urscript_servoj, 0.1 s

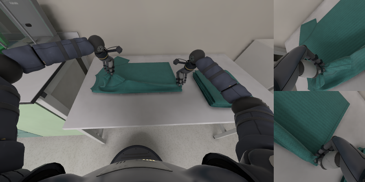R joints 56 47 -47 82 61 -93 24, 565 -335 56, -45 1 -89, 89 -1 -45, 0, tips 15 39 125, 21 53 126, 3 51 125, -13 47 121, -27 49 109. L joints 99 33 -102 84 81 -68 48, 621 142 137, -24 3 -97, -96 10 24, 0, tips 15 -38 125, 22 -51 126, 5 -51 126, -12 -47 122, -27 -49 109. Torso joints 563. Base. Head -3 52. Camera 126 -4 548, 62 -3 -78, -5 -100 0
servoj([0.9752, 0.8155, -0.8215, 1.4257, 1.0569, -1.6198, 0.4137]) # right
rq_move(255) # right
set_thumb([0.015, 0.039, 0.125]) # right
set_index([0.021, 0.053, 0.126]) # right
set_middle([0.003, 0.051, 0.125]) # right
set_ring([-0.013, 0.047, 0.121]) # right
set_little([-0.027, 0.049, 0.109]) # right
servoj([1.7216, 0.5681, -1.7768, 1.4631, 1.4145, -1.1836, 0.8440]) # left
rq_move(255) # left
set_thumb([0.015, -0.038, 0.125]) # left
set_index([0.022, -0.051, 0.126]) # left
set_middle([0.005, -0.051, 0.126]) # left
set_ring([-0.012, -0.047, 0.122]) # left
set_little([-0.027, -0.049, 0.109]) # left
set_torso([0.563])
set_base([0.000, 0.000, 0.0000])
set_head([-0.0506, 0.8999])

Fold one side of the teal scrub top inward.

servoj([1.0032, 0.7735, -0.8343, 1.3415, 1.0543, -1.6411, 0.3990]) # right
set_thumb([0.019, 0.074, 0.106]) # right
set_index([0.019, 0.032, 0.116]) # right
set_middle([0.005, 0.043, 0.120]) # right
set_ring([-0.012, 0.047, 0.121]) # right
servoj([1.6758, 0.5201, -1.7608, 1.3323, 1.4413, -1.1516, 0.7067]) # left
set_thumb([0.019, -0.075, 0.106]) # left
set_index([0.018, -0.030, 0.116]) # left
set_middle([0.005, -0.040, 0.120]) # left
set_little([-0.027, -0.050, 0.109]) # left
set_head([-0.0524, 0.8996])
